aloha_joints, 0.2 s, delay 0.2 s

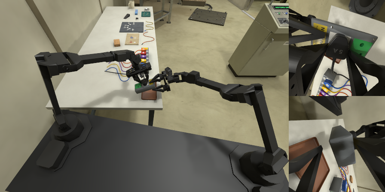R joints 42 48 67 82 59 -16, 408 72 929, -26 91 -32, -4 31 95, 66. L joints 39 17 89 16 57 48, 414 127 954, 8 -35 -93, -26 90 -36, 39. Camera -133 15 1500, 61 12 -78, 20 -98 0
[0.675, 0.299, 1.562, 0.271, 1.002, 0.835, 0.59, 0.728, 0.835, 1.163, 1.438, 1.035, -0.275, 1.00]

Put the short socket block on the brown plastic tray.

[0.677, 0.302, 1.557, 0.260, 1.005, 0.883, 0.44, 0.639, 0.732, 1.291, 1.428, 1.113, -0.331, 1.00]
